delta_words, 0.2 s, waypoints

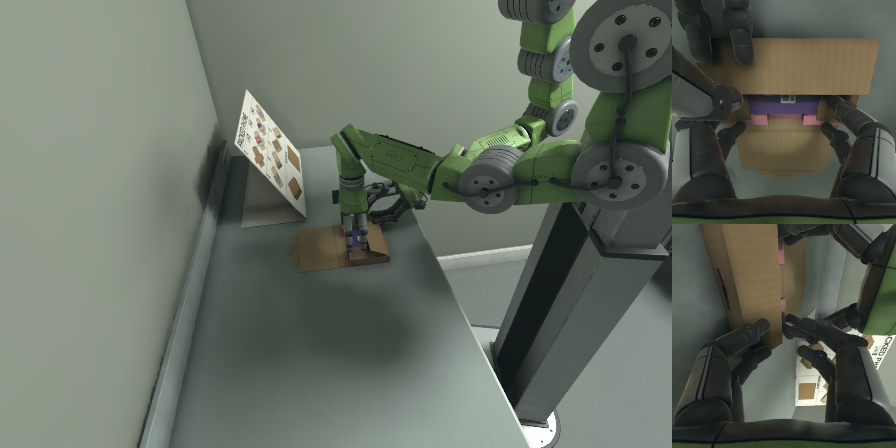R 65 581 775, -87 49 -9, -49 -87 -5, 31, tips 19 -23 147, 18 24 147, -18 24 146, -18 -24 146. L 13 605 716, 0 100 0, 10 0 -100, 94, tips 18 55 147, 18 -55 147, -18 -55 146, -18 55 147. Base. Camera 643, -3 63 78, 100 5 0

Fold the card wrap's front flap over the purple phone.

R left 1 down 3 ccw 1 tipright 1 open 5t500495500i500500500m500500501r500500500 L left 5 up 11 near 2 tipnear 1 open 4t499500500i500495500r500500499 B500500500
